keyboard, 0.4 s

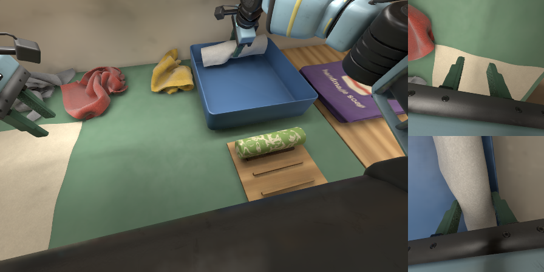R 117 314 602, -9 89 44, -17 -45 88, 52. L -341 257 196, -1 100 0, 20 1 -98, 40. Base. Head -12 58. Camera 392, 0 85 53, 100 0 0

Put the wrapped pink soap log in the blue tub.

R> d1 f26 s4 x5
